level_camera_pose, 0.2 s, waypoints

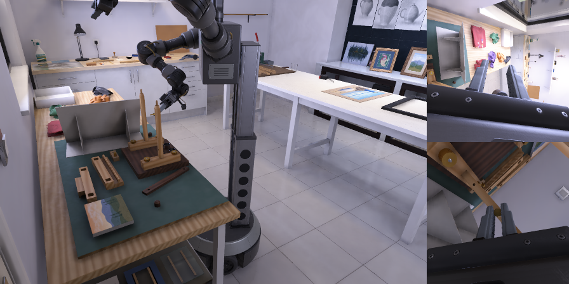R -295 517 1417, -56 50 -67, 45 -50 -74, 13. L -453 19 1179, -66 50 56, -7 -78 62, 34. Base. Camera 736, 1 43 90, 100 -1 0
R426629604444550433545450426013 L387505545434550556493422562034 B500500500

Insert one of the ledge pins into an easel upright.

R427630603444551435531441426000 L387505545434550556493421562034
